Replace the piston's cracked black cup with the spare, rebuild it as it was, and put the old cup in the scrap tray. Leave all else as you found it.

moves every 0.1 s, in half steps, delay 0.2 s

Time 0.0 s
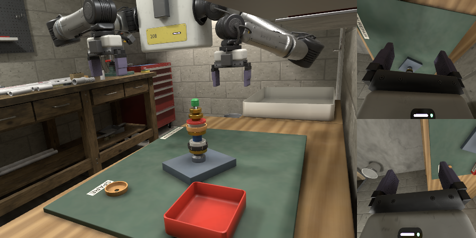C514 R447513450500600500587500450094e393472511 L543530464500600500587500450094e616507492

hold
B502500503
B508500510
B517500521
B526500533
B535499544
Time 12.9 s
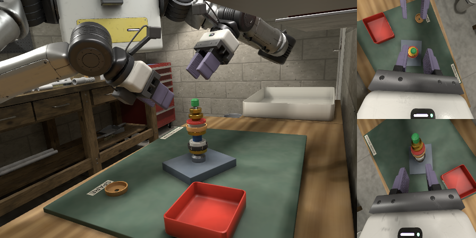C514 R491528390560562550564500424040e383514370 L510514405438571465451500587036e587503484

R520604514507500489500 L491532493
R523594517504502494500 L491528493
R523578517503502497500 L492526495
R521562516 L492526496500498500488
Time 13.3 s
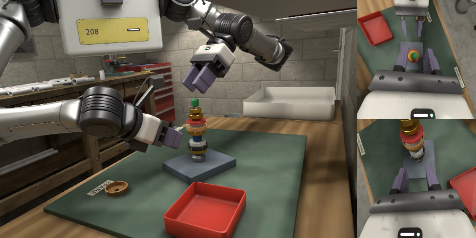C514 R494550392565552556565500424040e384526381 L507522403438571465450500587036e584508482

R512542510 L495520498
R506528504 L497512497500500500500
L499506496
R496516501
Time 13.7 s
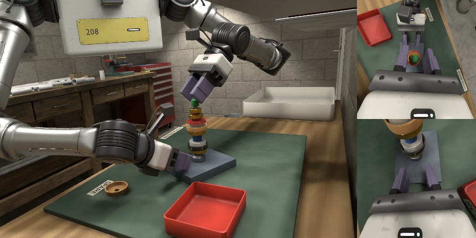C514 R498563395567549556564500423040e388531387 L506527402439571464450500586031e582511482

hold
L499500503500500500476
hold
hold
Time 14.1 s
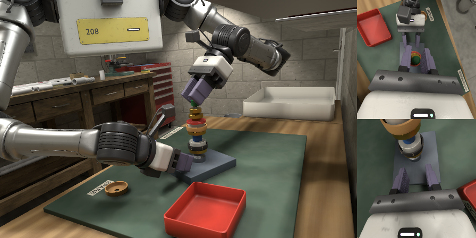C514 R499563394567549556564500423040e389531387 L506528401439571465450500587024e582511482

hold
L500498500
L500492500
L500484500
L500474500
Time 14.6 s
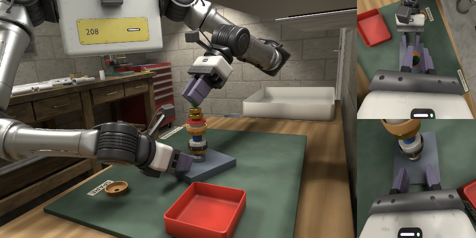C514 R499563394567548556564500423040e389531387 L506528401439571465450500587018e582511482

L500462500
L501472502
L499476503
hold
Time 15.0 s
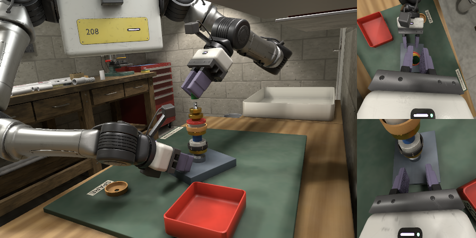C514 R499563394567549556564500423040e389531387 L506523401439571465450500587018e582510481

L498494501
L499500503
hold
hold
hold
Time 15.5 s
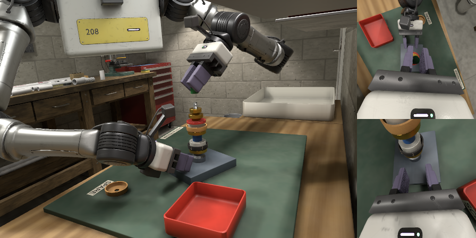C514 R499563394567548556564500423040e389531387 L506520401439571465450500587018e583509480

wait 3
R492504501493500509500 L507502512
R486488497487500516500 L520502527
R481458490479498525500 L541504549
R481432483473500531500 L559508562
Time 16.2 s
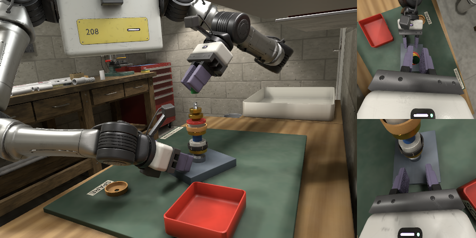C514 R499563394566550555564500423040e388531386 L506520402439571465450500587018e583509481

R482424479471504536500 L563530568
R484426485469508539500 L558556566
R488418490465514549500 L545580554
R493404492460524559500e583420442 L538596539
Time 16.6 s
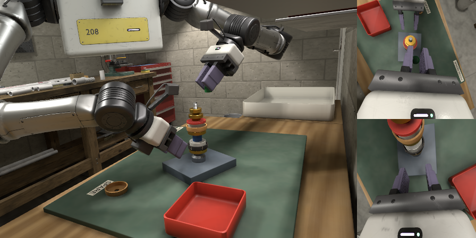C514 R494551391552574542563500422040e389517372 L518525415439571465450500587018e591493503

R497400492461536563500 L531602533
R502410499469550560504 L529604532
R510442509482574545500e594442485 L529598532
R518472515493596526500e571448489 L527590528
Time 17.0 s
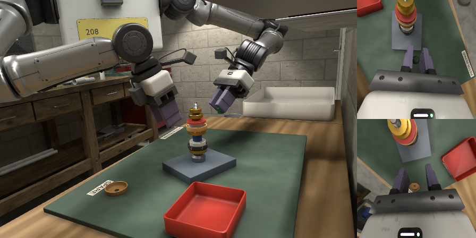C514 R493534389526595516550501413040e402505364 L525541423438570465450500587018e590490510

R522492520498610513500e552466496 L519570523
R525498521503612508500e545472501 L511546513
R525502523503614503500e541484506 L507522506
R525502521501616504500e541482506
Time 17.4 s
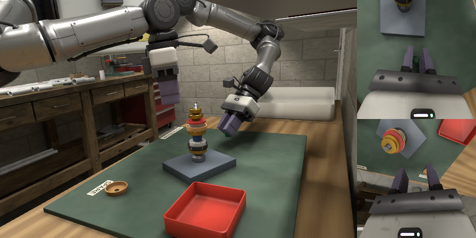C514 R496526392507600499489500401044e418494361 L530560429438570465450500587018e588493513

R525502521503616503500e540476505
R525500523503616501500e538488510
R525502523503614501500e536488510
R525502523504614501500e533500514
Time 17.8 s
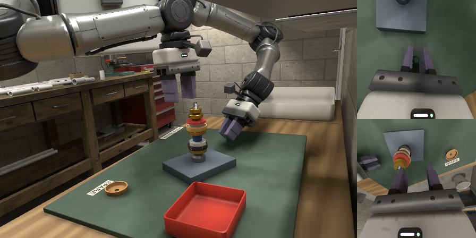C514 R501526396502600497420500440044e427490362 L531562429439571465450500587018e588494513

R525500521504610499500e528512518
R523502522504602499500
R517502517502578499500
R512502510502552499500
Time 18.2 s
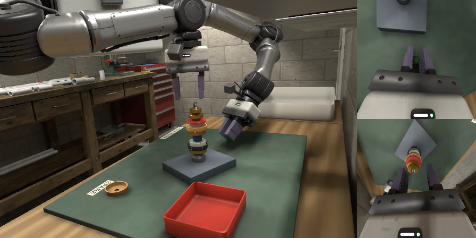C514 R507527402500600499403500524044e435491366 L531562429439571465450500587018e588493513

R505500502502526499500
hold
R500500500500500500500
hold
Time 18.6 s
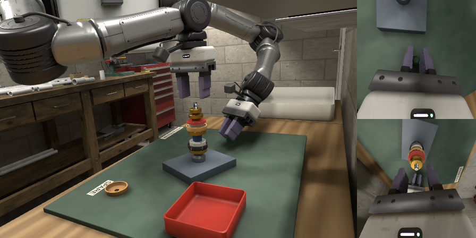C514 R509527403500600500416500554044e436494368 L531562429439571465450500587018e588494513

hold
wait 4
R500508500 L501510497
R500520500 L499522498
R500534500 L500532500
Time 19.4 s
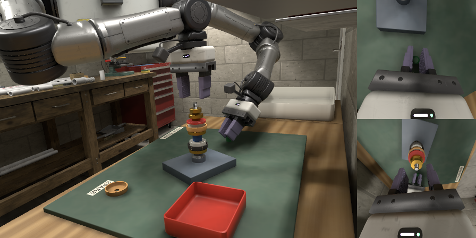C514 R509527403500600500416500554044e436494368 L531563429439571465450500587018e587494513

R500542500500500500491 L498532501
R500538500 L500524500
R500528500500500500474 L500516500500500500511
hold
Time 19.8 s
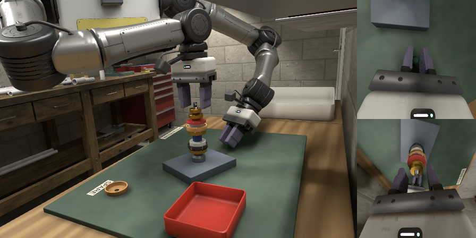C514 R509535403500600500416500554044e435498370 L531569429439571465450500587018e585498513

hold
R500500500
hold
hold
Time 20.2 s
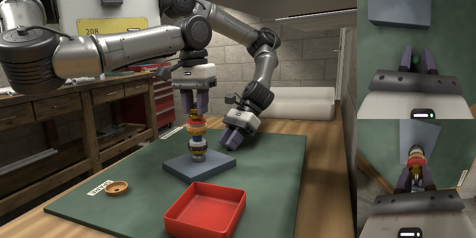C514 R509536403500600500416500554027e435498370 L531570429439571465450500587028e585499513

R500500500500496500500
R500500500500478500500 L500492500
R500500500500452500500 L500482500
R500500500500428500500 L502466499
R500500500500410500500 L502456499
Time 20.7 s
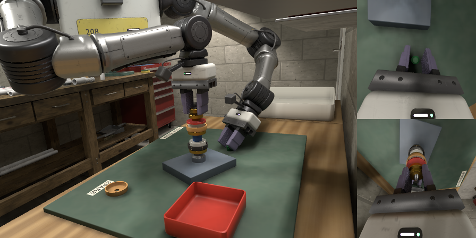C514 R509536403500600500413500549027e435498370 L531569429439571465450500587029e585499513

R502500499500394500500 L500460500
R502500499500382500500 L500472500
R502500499500378500500 L500486500
R502500499500376500500
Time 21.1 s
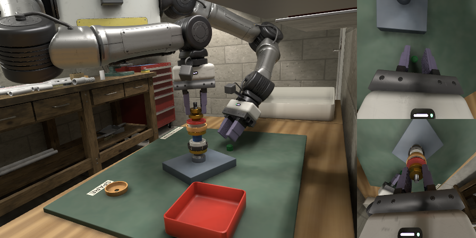C514 R509536403500600500401500490027e436492367 L531562429439571465450500587029e588493513

R502500499500376500500
R502500499500376500500
R502500499500376500500
R502500499500376500500
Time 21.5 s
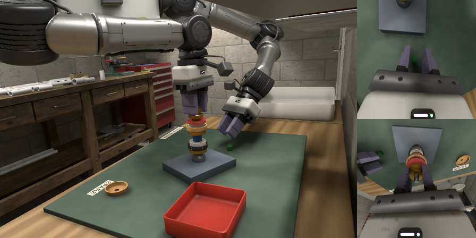C514 R509536403500600500453500412027e437484365 L531560429439571465450500587029e588492513

R503500501500376500500
R503500501500376500500
R503500501500374500500
R503500501500374500500
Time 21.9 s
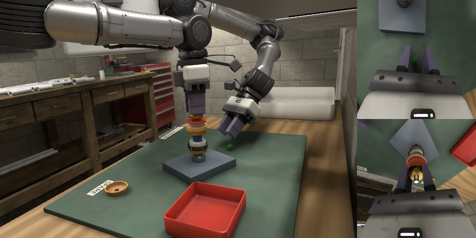C514 R509536403500600500538500407027e438478364 L531560429439571465450500587029e588492513

R503500501500376500500
R503500501500376500500
R503500501500376500500
R501500502500376500500
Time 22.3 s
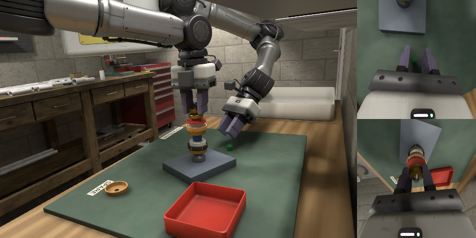C514 R509536403500600500596500471027e439473363 L531560429439571465450500587029e588492513

R501500502500376500500
R501500502500376500500
R501500502500376500500
R501500502500376500500
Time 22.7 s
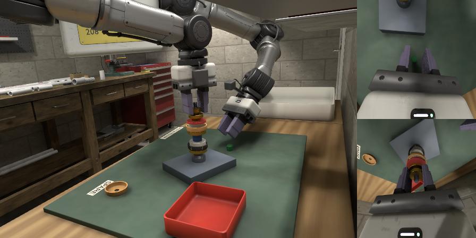C514 R509536403500600500589500545027e440470363 L531560429439571465450500587029e588492513

R501500502500376500500
R500500500500384500510
R500500500500424500509
R500500500500468500500
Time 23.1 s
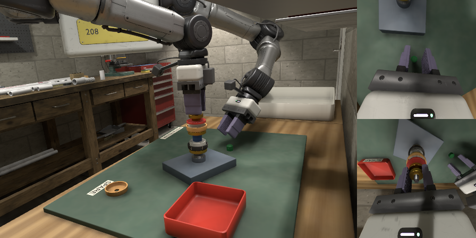C514 R509536403500600500512500599027e441467363 L531560429439571465450500587029e588492513

hold
hold
hold
hold
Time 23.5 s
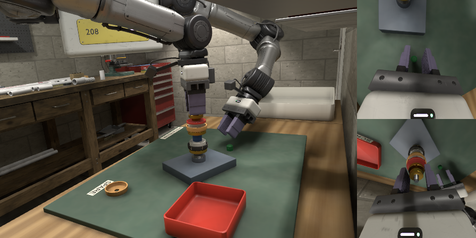C514 R509536403500600500488500599036e442466363 L531560429439571465450500587029e588492513

hold
R500500500500550500500
R500500500500600500500
R500500500500626500500
R500500500500628500500
R500500500500626500500
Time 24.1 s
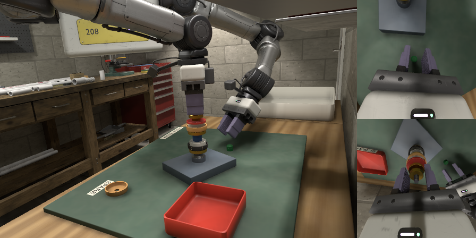C514 R509536403500600500521500598036e441467363 L531560429439571465450500587029e588492513

R500500500500626500500
R500500500500628500500
R500500500500628500500
R500500500500626500500
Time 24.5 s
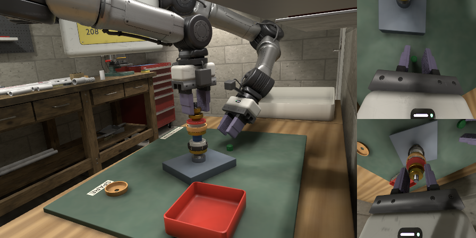C514 R509536403500600500590500544036e440471363 L531560429439571465450500587029e588492513

R500500500500626500500
R500502500500628500500
R500500500500628500500
R500500500500626500500
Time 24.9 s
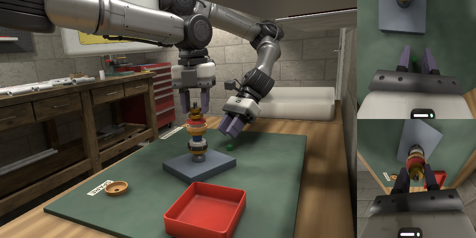C514 R509536403500600500585500447036e439476364 L531560429439571465450500587029e588492513

R500500500500626500500
R500500500500626500500
R500500500500626500500
R500500500500626500500
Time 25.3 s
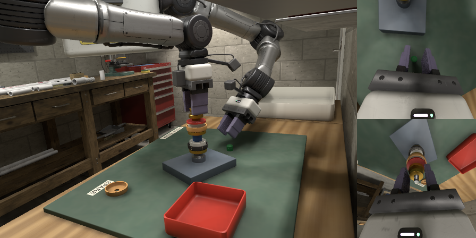C514 R509536403500600500512500401036e438481364 L531560429439571465450500587029e588492513

R500500500498628501500
R500500500500628500500
R501500502500626500500
R500502500500626500500
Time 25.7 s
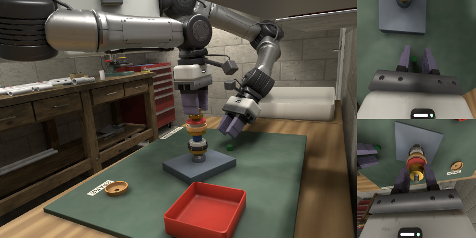C514 R509536403500600500438500422036e437485365 L531560429439571465450500587029e588492513

R500500500500628500500
R500500500500628500500
R500500500500618500486
R500502500500576500500
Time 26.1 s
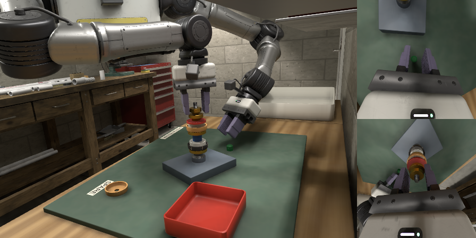C514 R509536403500600500400500500036e435492367 L531560429439571465450500587029e588492513

R500502500500532500500
R500500500
hold
hold
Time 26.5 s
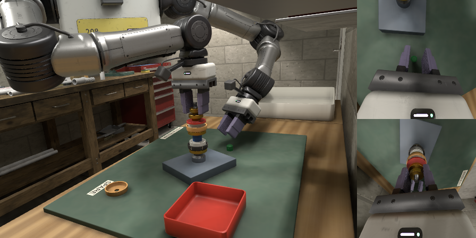C514 R509536403500600500416500554028e435497369 L531560429439571465450500587029e588492513

R500500500500490500500
R500500500500448500500
R500498500500404500500
R500498500500380500500
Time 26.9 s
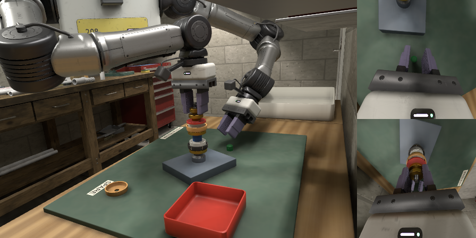C514 R509536403500600500415500552028e435497369 L531560429439571465450500587029e588492513

R502498499500374500500
R502498499500372500500
R502498499500374500500
R500498500500374500500
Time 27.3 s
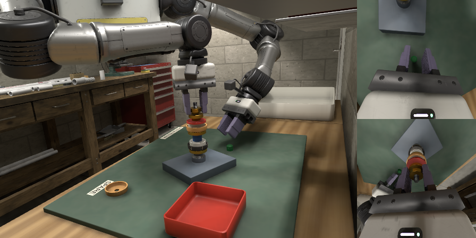C514 R509536403500600500405500468027e436489366 L531560429439571465450500587029e588492513

R500498500500374500500
R500498500500372500500
R502498499500372500500
R502498499500374500500
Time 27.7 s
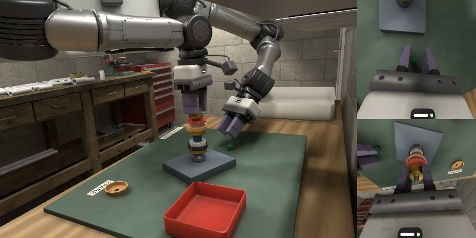C514 R509536403500600500466500406027e437482364 L531560429439571465450500587029e588492513

R502498499500374500500
R502498499500372500500
R502498499500372500500
R502498499500374500500
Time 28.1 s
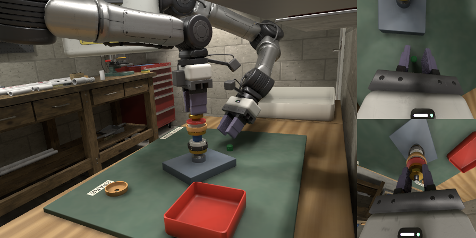C514 R509536403500600500542500409027e438478364 L531560429439571465450500587029e588492513

R502498499500374500500
R502498499500374500500
R502498499500374500500
R502498499500374500500
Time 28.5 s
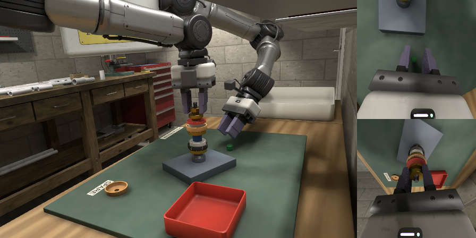C514 R509536403500600500597500477027e440473363 L531560429439571465450500587029e588492513

R502498499500372500500
R502498499500372500500
R502498499500374500500
R502498499500374500500
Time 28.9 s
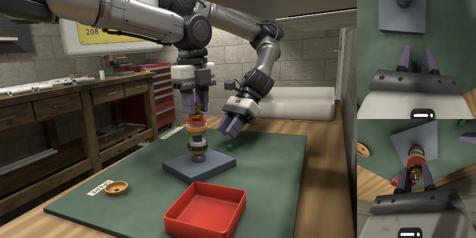C514 R509536403500600500578500562027e441469363 L531560429439571465450500587029e588492513

R502498499500382500510
R502498499500422500509
R502498499500468500500
hold
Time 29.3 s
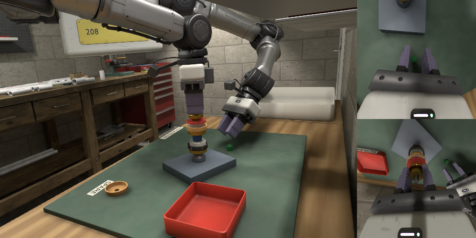C514 R509536403500600500503500600027e441466363 L531560429439571465450500587029e588492513

hold
hold
hold
hold
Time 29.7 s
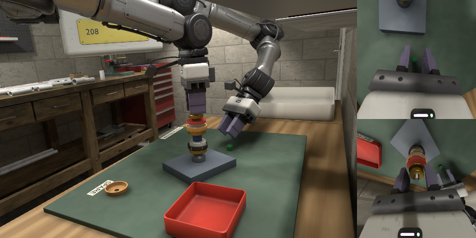C514 R509536403500600500488500599036e442466363 L531560429439571465450500587029e588492513

R500502500500550500500
R498502501501600502500
R498500501500624500500
R500498500500626500500
R500500500500628500500
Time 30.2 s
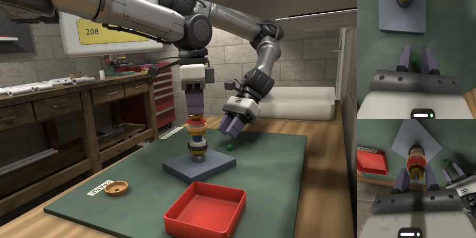C514 R509536403500600500532500595036e441468363 L531560429439571465450500587029e588492513

R500500500500628500500
R500500500500628500500
R500500500500626500500
R500502500500626500500
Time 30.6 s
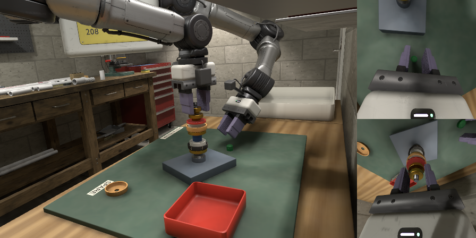C514 R509536403500600500590500544036e440470363 L531560429439571465450500587029e588492513

R500500500500626500500
R500500500500628500500
R500500500500626500500
R500500500500626500500
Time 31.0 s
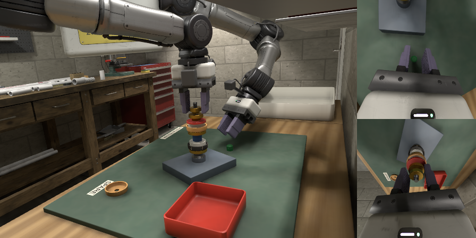C514 R509536403500600500590500457036e439474363 L531560429439571465450500587029e588492513

R500500500500626500500
R501500502500628500500
R501502502498626501500
R500500500498626501500
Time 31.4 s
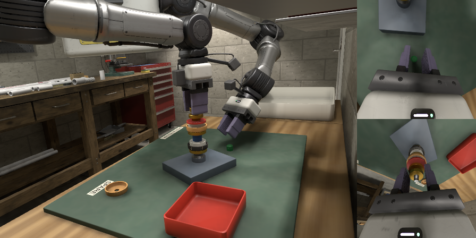C514 R509536403500600501512501401036e438480364 L531560429439571465450500587029e588492513

R500500500500626500500
R500500500500628500500
R500502500500628500500
R500500500500626500500
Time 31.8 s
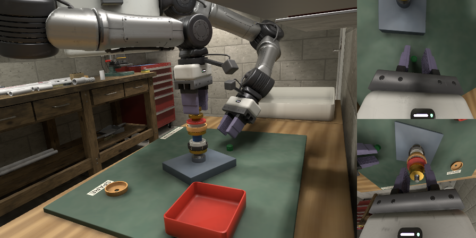C514 R509536403500600500438500421036e437485365 L531560429439571465450500587029e588492513

R500500500500626500500
R500500500500626500500
R500500500498618501486
R500500500500578500500
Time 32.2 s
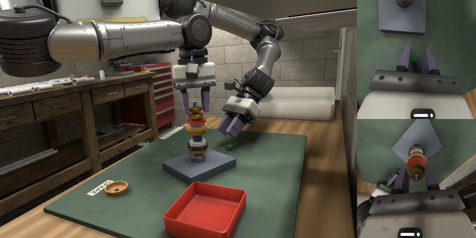C514 R509536403500600500400500500036e436492367 L531560429439571465450500587029e588492513

hold
hold
hold
hold
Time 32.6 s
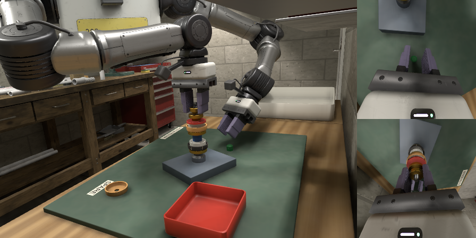C514 R509536404500600500416500554028e435496369 L531560429439571465450500587029e588492513

R499500498500492500500
R499500498500450500500
R499500498498404501500
R499500498498380501500
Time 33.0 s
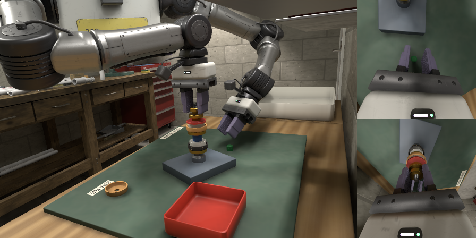C514 R509536404500600500413500549028e435496369 L531560429439571465450500587029e588492513

R502500499500374500500
R500500500500372500500
R502500499500372500500
R502500499500374500500
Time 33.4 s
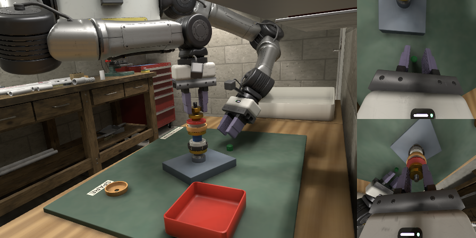C514 R509536403500600500405500468027e436490366 L531560429439571465450500587029e588492513

R502500499500374500500
R502500499500372500500
R502500499500374500500
R502500499500372500500
